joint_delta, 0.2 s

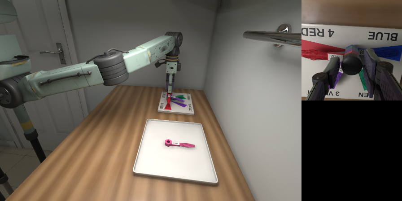R joints 16 102 -85 60 -82 101 -120, 846 164 89, 0 0 -100, 26 97 0, 36. Torso joints 564. Base. Camera 622 -564 388, 15 88 -45, 99 -16 1

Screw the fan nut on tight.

R499495508499493505250500 B500500500
